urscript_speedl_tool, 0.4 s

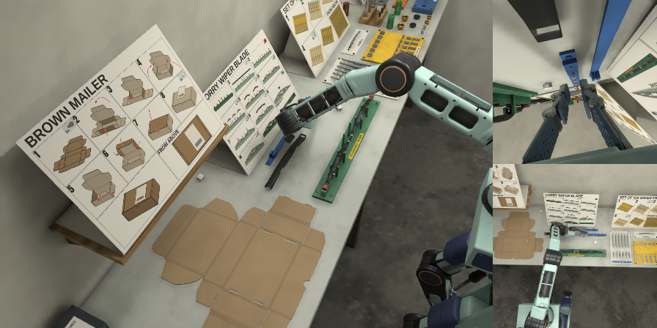R 165 1027 1202, 35 51 78, -92 1 40, 21. Base. Camera 1926, -5 73 68, 100 7 0

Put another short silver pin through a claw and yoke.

speedl(in_tool([0.002, 0.000, 0.002, 0.00, -0.02, -0.01]), a=5)
rq_move(227)
set_base([0.000, 0.000, 0.000])
